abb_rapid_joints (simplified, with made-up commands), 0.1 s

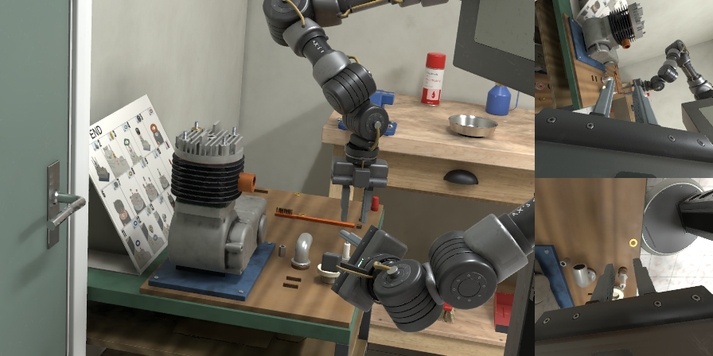R joints 73 23 -126 123 -61 -36 -66, 302 -195 913, 0 0 -100, -95 32 0, 30. L joints 55 45 -97 64 4 67 -68, 536 224 1031, 1 -100 -9, -53 -8 84, 30. Torso joints 932. Base. Camera 1110 1360 1542, -35 -89 -31, -94 34 8
T_ROB_R: MoveAbsJ [73.1,23.4,-125.9,123.3,-60.6,-35.7,-66.0], v10, fine, tool0;
T_ROB_R: g_MoveTo 29.9;
T_ROB_L: MoveAbsJ [54.7,44.8,-97.2,64.4,4.0,66.8,-68.5], v10, fine, tool0;
T_ROB_L: g_MoveTo 29.8;
Set_torso [931.7];
Set_base [0.0,0.0,0.0];

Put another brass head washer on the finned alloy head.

T_ROB_R: MoveAbsJ [66.0,23.5,-126.1,118.8,-57.9,-40.6,-71.7], v300, fine, tool0;
T_ROB_L: MoveAbsJ [54.6,44.7,-97.2,64.1,4.1,67.0,-68.5], v20, fine, tool0;
Set_torso [932.6];
